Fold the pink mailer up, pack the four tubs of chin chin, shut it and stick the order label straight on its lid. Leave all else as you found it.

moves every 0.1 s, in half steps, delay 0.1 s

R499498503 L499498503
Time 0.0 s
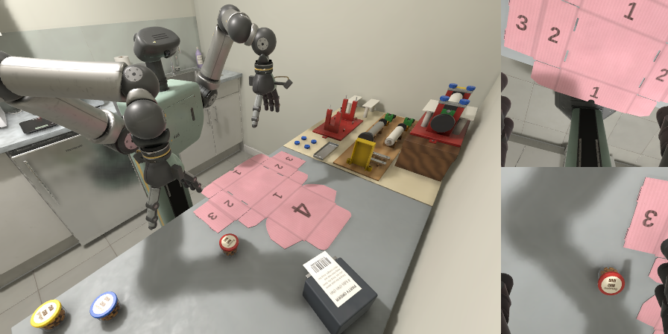C536 R448599354500600500546500589126t500425645i523574647m500574647r477574647e373520368 L510579443500600501454501411126t500576645i523426647m500426647r477426647e480509515

B498504494
B493514480
B487528462
B483538448
B481544441
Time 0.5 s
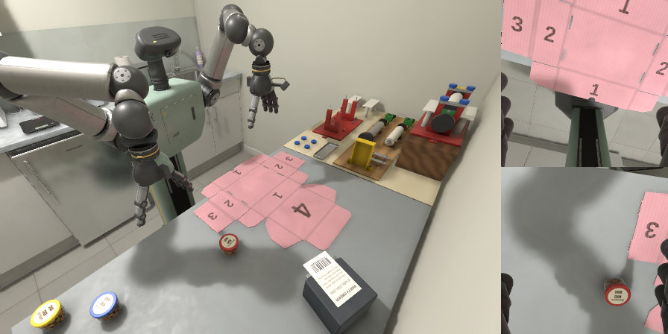C536 R438600358500600501553499584126t500425645i523574647m500574647r477574647e366520376 L507579442500600502447501415126t500576645i523426647m500426647r477426647e482509517

B481543443
B484536451
B489524465
B495511482
hold
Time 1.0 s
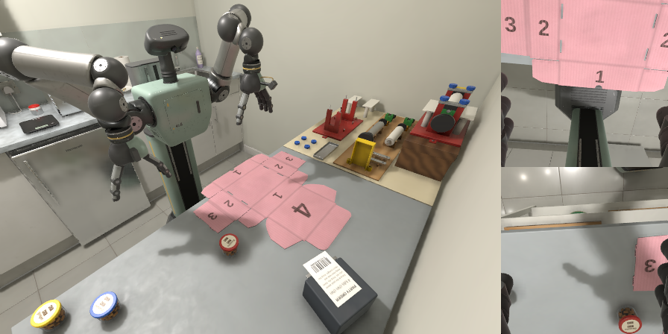C536 R417599375500600500568500574126t500425645i523574647m500574647r477574647e349520406 L500579446500600501433501426126t500576645i523426647m500426647r477426647e489509521

hold
hold
hold
hold
hold
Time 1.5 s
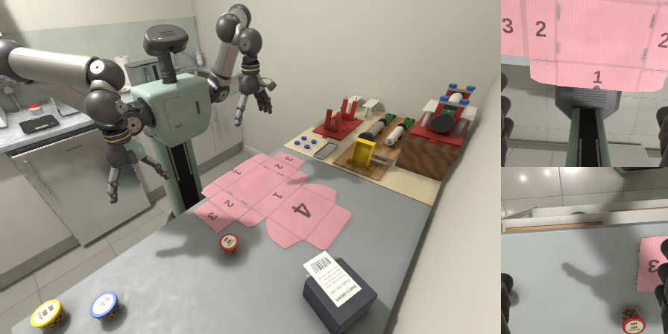C536 R417599374501600500568500574126t500425645i523574647m500574647r477574647e348520407 L500579444500600501433501426126t500576645i523426647m500426647r477426647e489509521

hold
hold
L499500503
L500498504
R500492504 L500492504
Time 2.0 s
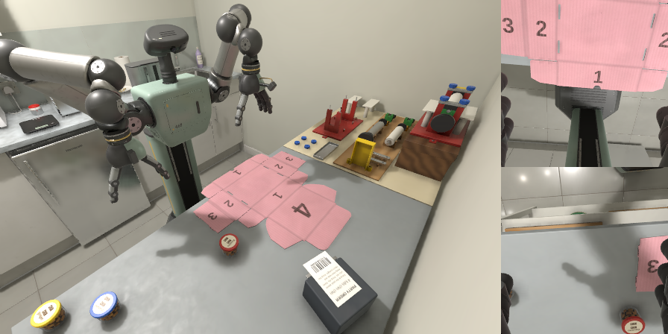C536 R417599374500600500568500574126t500425645i523574647m500574647r477574647e348520407 L500579444500600501433501426126t500576645i523426647m500426647r477426647e489509521

R500482504e504484498 L499482503e500484496
R499468503e503468496 L499470503e503470496
R499458503e504460498 L500460504e501460497
R499450503e505456502 L500450504e494458497
R500446504e506454503 L499446503e490456494
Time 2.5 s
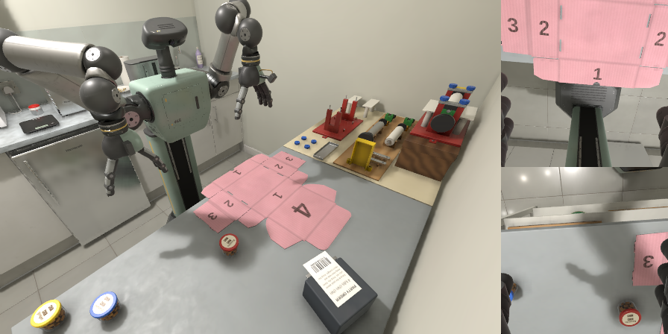C536 R417592374500600500568500574126t500425645i523574647m500574647r477574647e348514407 L500571445500600501433501426126t500576645i523426647m500426647r477426647e489503521

R500454504e504456500 L499454503e497460495
R499458503e504458498 L500460504e503460496
R501458502e504460498 L502460504e503460496
R501458502e504460498 L501458502e500460496
R499458503e504460498 L499458503e500460496
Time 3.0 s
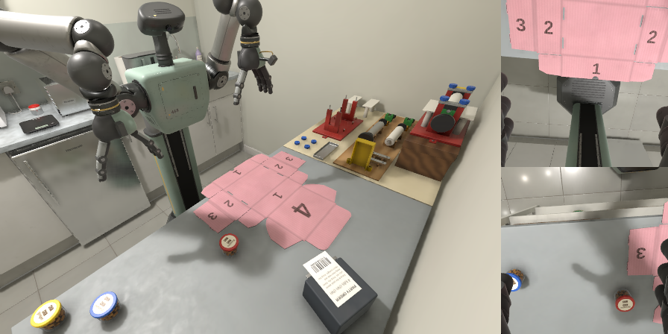C536 R417579374501600500568500574126t500425645i523574647m500574647r477574647e348502408 L500559444500600501433501426126t500576645i523426647m500426647r477426647e488492521

R497456504e504458498 L498458505e498460496
R500458504e504460498 L498460505e501462497
R500460504e504460498 L500460504e503462496
R500460504e504460498 L502460504e500462496
R501458502e504460498 L501460502e500462496
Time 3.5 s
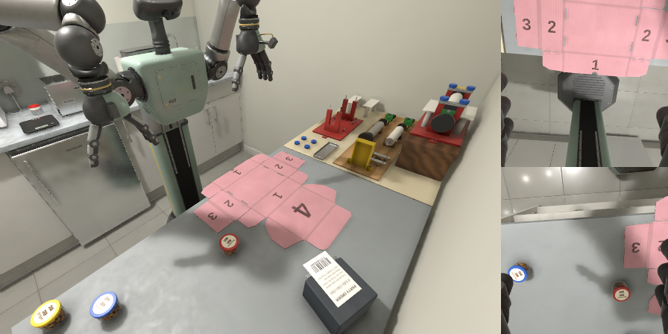C536 R417568374500600500568500574126t500425645i523574647m500574647r477574647e348491408 L500548445500600501433501426126t500576645i523426647m500426647r477426647e488480521

R499464503e504462495 L499466503e505464497
R499478503e503470492 L497478504e511470499
L500490504e508486498
R500496504
hold
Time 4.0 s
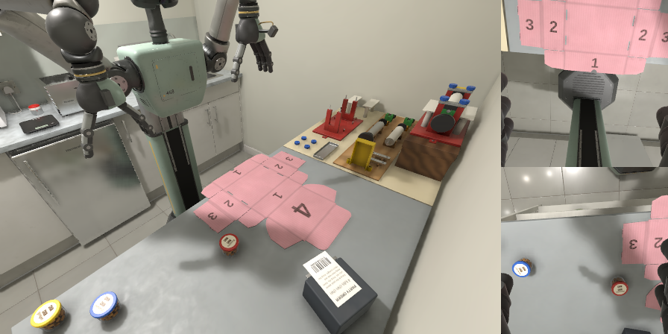C536 R417563374500600500568500574126t500425645i523574647m500574647r477574647e348483407 L500542445500600501433501426126t500576645i523426647m500426647r477426647e490472521

hold
hold
hold
R498498501
R495498498499502498500
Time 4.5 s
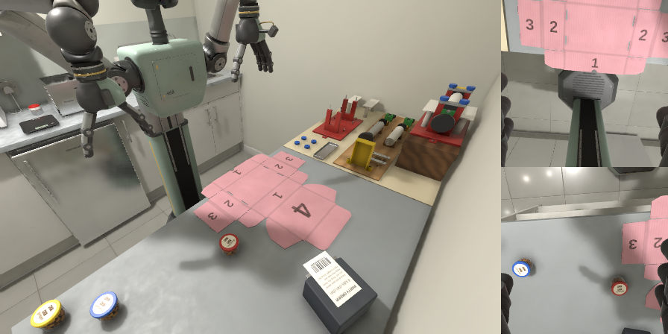C536 R417562374500600500568500574126t500425645i523574647m500574647r477574647e348483407 L500542445500600501433501426126t500576645i523426647m500426647r477426647e489472521

R489498497
R484500495498504496500
R477500491499506494500
R474502489499506494500
R470504486499508494500e471514504
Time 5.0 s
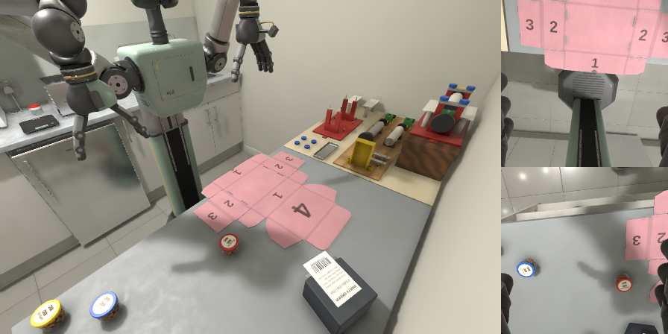C536 R413563372504600499570497571126t500425645i523574647m500574647r477574647e343485407 L500542445500600501433501426126t500576645i523426647m500426647r477426647e489472521

R468508485499508494500e466516504
R466512486500508491500e460524501
R464516487502508490500e454532499
R463520490501508488500e454538499
R466526491501508488500
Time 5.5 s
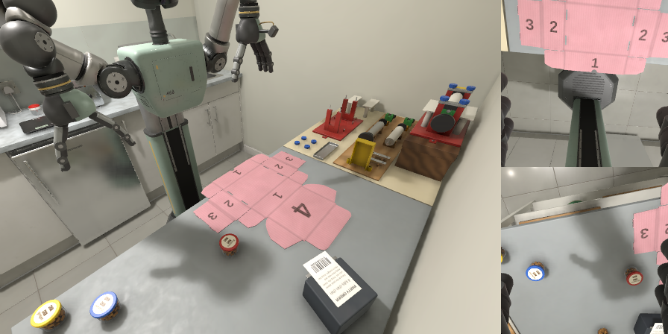C536 R404567367513599499575491565126t500425645i523574647m500574647r477574647e331492407 L500542445500600501433501426126t500576645i523426647m500426647r477426647e489472521

R469530493502508487500
R476538497503506489500
R484542499502504487500
R493548504504502487500
R500550509504498487500
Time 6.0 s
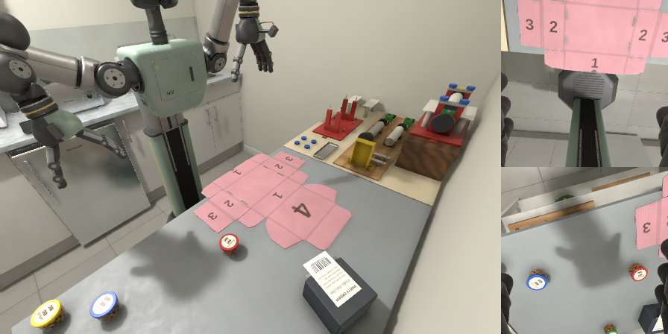C536 R397577365525597501577479561126t500425645i523574647m500574647r477574647e318507406 L500542444500600501433501426126t500576645i523426647m500426647r477426647e489472521

R512554514504496487500e479570482
R524554519506494486500e486582473
R535554524505490488500e497582468
R549552529503488489500e507578465
R560548537502484487500e519578463
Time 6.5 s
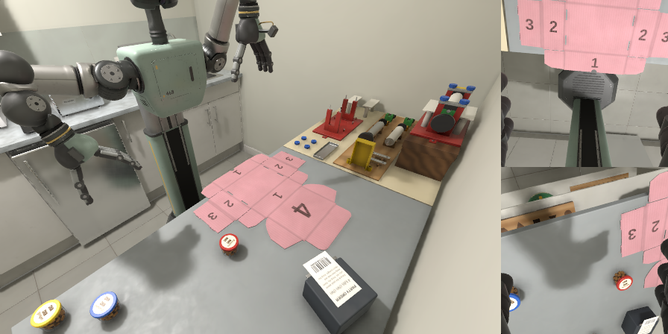C536 R404592369537593508570467564126t500425645i523574647m500574647r477574647e312528400 L500542444500600501433501426126t500576645i523426647m500426647r477426647e489472521

R569542541501480488500e526572459
R573536545499478489500e538564456
R579530551497476490500e548558457
R582522554494474492500e556550455
R580516558492472493500e565538457 Le502502495
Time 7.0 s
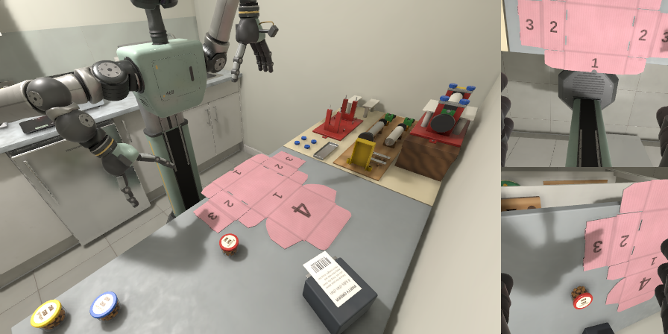C536 R424603381543589516551461576126t500425645i523574647m500574647r477574647e321546389 L500542445500600501433501426126t500576645i523426647m500426647r477426647e489472522

R578510559488470495500e572524456
R573508559485468497500e576514460
R569504559482468496500e579498461
R564500557480468497500e580492467
R555496553478468500500e583480473
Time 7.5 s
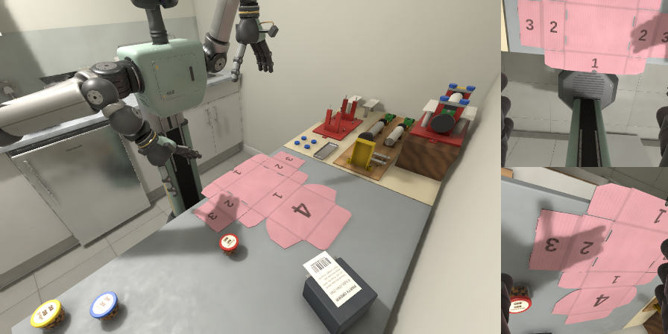C536 R445606396542589517525471592126t500425645i523574647m500574647r477574647e341552378 L500542444500600501433501426126t500576645i523426647m500426647r477426647e490472521

R546498548476470501500e580468476
R539498540473470500500e575462484
R532496535471470501500e573456489
R526494527471474504500e571448493
R519496519471476504500e566442502
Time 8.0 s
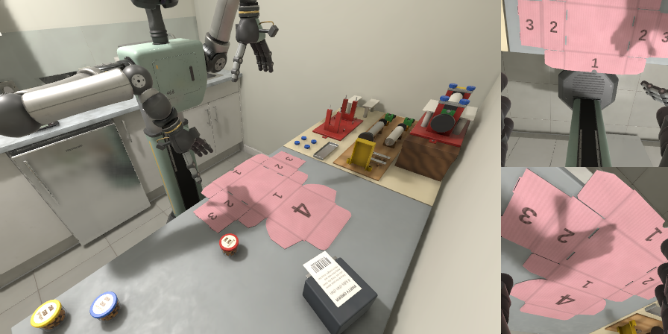C536 R456606407537593505497496600126t500425645i523574647m500574647r477574647e362543372 L500542445500600501433501426126t500576645i523426647m500426647r477426647e490472521

R515494512471478504500e559442505
R510492506469480505500e557442509
R506492499469482505500e549442513
R503492494471484504500e540444515
R502490490473486505500e536448517
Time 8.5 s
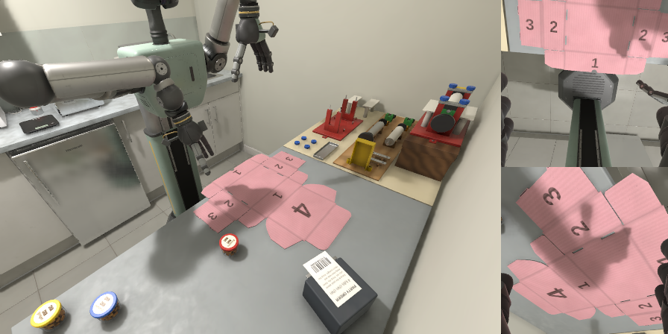C536 R459605407534593485477524594126t500425645i523574647m500574647r477574647e378527374 L500542445500600501433501426126t500576645i523426647m500426647r477426647e490472521

R500488487473486505500e533450519
R499488485475488504500e526454520
R499486485478492505500e524458519
R497486486481494503500e519464519
R495488487483494502500e514468518
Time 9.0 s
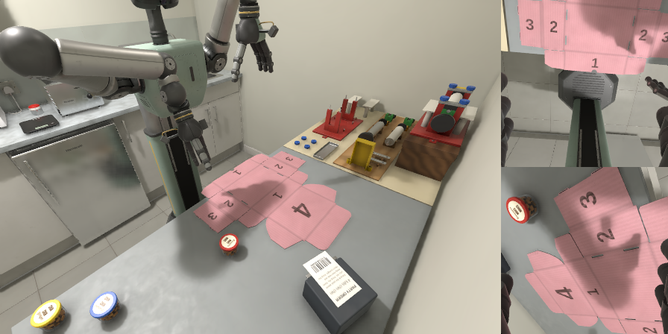C536 R459602403532589468466543584126t500425645i523574647m500574647r477574647e386513380 L500542445500600501433501426126t500576645i523426647m500426647r477426647e490472521

R496490488486494503500e513474516
R497490490488496504500e511480512
R497492495492498502500e509486509
R499494498494498501500
hold
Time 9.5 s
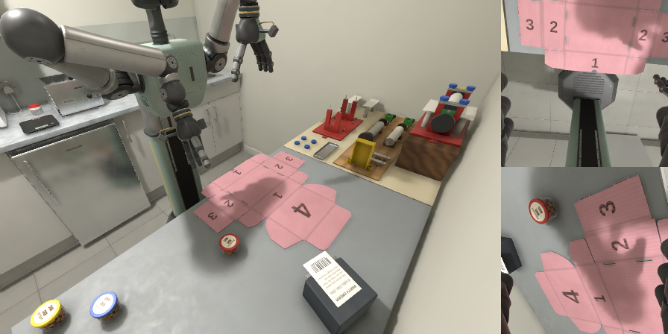C536 R459600399532586459461551577126t500425645i523574647m500574647r477574647e389506384 L500542445500600501433501426126t500576645i523426647m500426647r477426647e490472521

R498498501
hold
hold
hold
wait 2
R498496505
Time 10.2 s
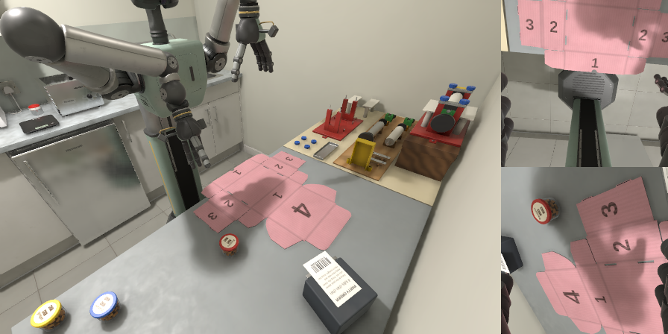C536 R459600399532585459461551576126t500425645i523574647m500574647r477574647e390506384 L500542445500600501433501426126t500576645i523426647m500426647r477426647e490472521

hold
hold
R502500504 L499500503500498500500
R505506506t500503500i500496500m500496500r500496500e512496505 L505512506500484500500
R510510511499498498500t500505500i500495500m500495500r500495500e519492510 L512524510500470500500
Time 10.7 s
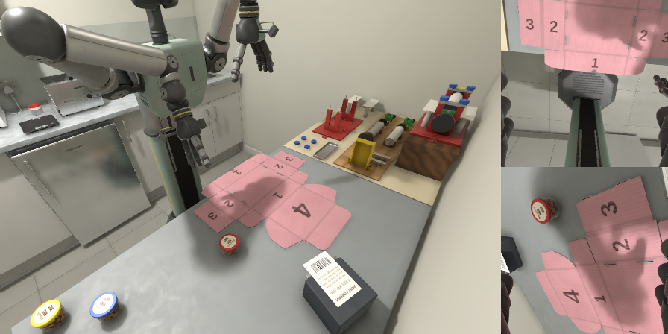C536 R459600400532585459461551576126t500425645i523574647m500574647r477574647e390505384 L500542445500600501434501425126t500576645i523426647m500426647r477426647e490472521

R514512513497496499500e524492512 L515528512500466500500e523510506
R512514514498496501500t500504500i500496500m500496500r500496500e526494511 L515526512500466500500e515506508
R511514512498496501500t500503500i500496500m500496500r500496500e527498508 L513526511500464500500e521510505
R510514511497496499500t500503500i500496500m500496500r500496500 L512528510500464500500
R510514511t500503500i500496500m500496500r500496500 L514528509499464498500
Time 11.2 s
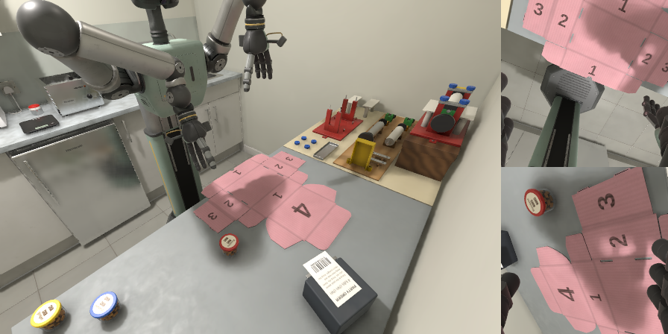C536 R462604402533585458459553574117t500431645i523565647m500565647r477565647e396503387 L504550447500600501462501407126t500576645i523426647m500426647r477426647e496475523

R512512510499498498500t500503500i500496500m500496500r500496500 L514528510499464498500
R513512511498496501500t500503500i500496500m500496500r500496500 L514526510500464500500
R511514512498496501500t500503499i500496499m500496499r500496499 L514526510500466500500e519512501
R511514512497496499500t500503499i500496499m500496499r500496499 L514526509500466500500e511506503
R510514511t500503500i500496500m500496500r500496500 L512526510500464500500e514510502
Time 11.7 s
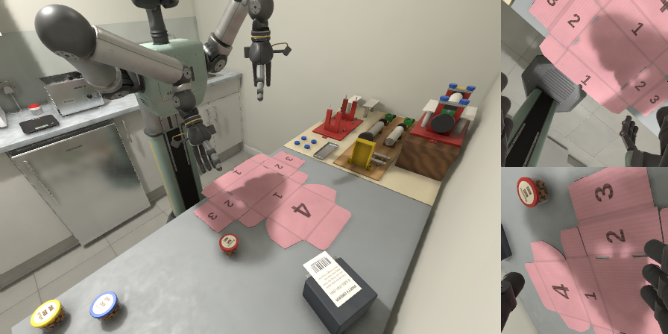C536 R466608404535584458457554572106t500436645i523559647m500559647r477559647e403505388 L509558449500600501495501400126t500576645i523426647m500426647r477426647e503479525

R510514511497496499500t500504500i500495500m500495500r500495500 L513528511500464500500e521518501
R510512511t500504500i500494500m500494500r500494500 L514528510500466500500
R513512511500496500500t500505500 L514528509499466498500
R513514511500496500500t500504500i500495500m500495500r500495500 L512526510500464500500
R510514511497496499500t500504500i500494500m500494500r500494500 L513526511500464500500
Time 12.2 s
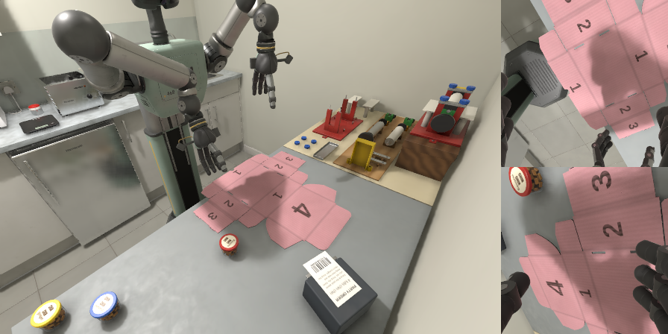C536 R470612407536583458455555570093t500441645i523552646m500552646r477552646e409508390 L513566451500600501529501404126t500576645i523426647m500426647r477426647e509483526

R510514511t500504500i500494500m500494500r500494500 L514528509500466500500
R510514511498496501500t500505500i500495500m500495500r500495500 L514528509500466500500
R510514511498496501500t500505500i500495500m500495500r500495500 L514528509500464500500
R510512511t500505500i500495500m500495500r500495500 L512526510499464498500
R510512511499498498500t500505500i500495500m500495500r500495500 L512526510499466498500
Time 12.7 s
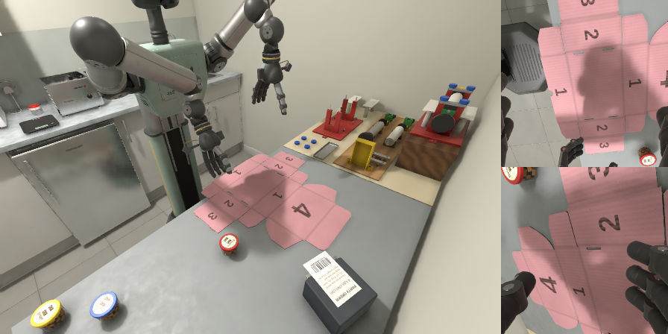C536 R473616410537583458452556568080t500447645i523544646m500544646r477544646e415511392 L517574453500600501560501420126t500576645i523426647m500426647r477426647e515489527

R511512512497496499500t500506500i500495500m500495500r500495500 L512526510500466500500
R510514511497496499500t500506500i500495500m500495500r500495500 L513528511500464500500
R512514510497496499500t500505500i500495500m500495500r500495500 L514526510500464500500e512516498
R510514511t500505500i500495500m500495500r500495500 L514526509500466500500
R510514511500496500500t500504500i500495500m500495500r500495500 L514526509500466500500
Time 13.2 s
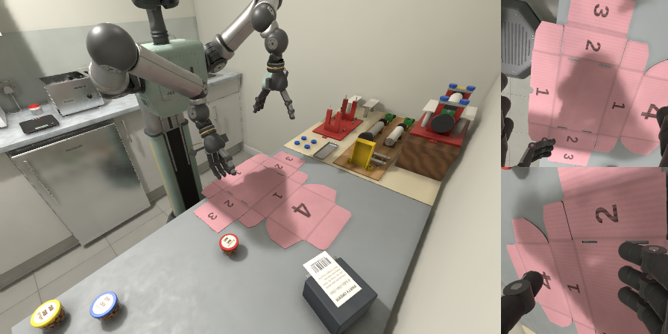C536 R476620412539582457450558565066t500454645i523537646m500537646r477537646e421514394 L521581455500600501583501444126t500576645i523426647m500426647r477426647e520494528

R510512511497496499500t500505500i500495500m500495500r500495500 L512528510500464500500
R510512511497496499500t500505500i500495500m500495500r500495500 L512528510502464499500
R510514511t500505500i500495500m500495500r500495500 L514526509502466499500
R511514508500496500500t500505500i500495500m500495500r500495500 L513526507499464498500
R509514509497496499500t500505500i500495500m500495500r500495500e518512509 L511526508499464498500
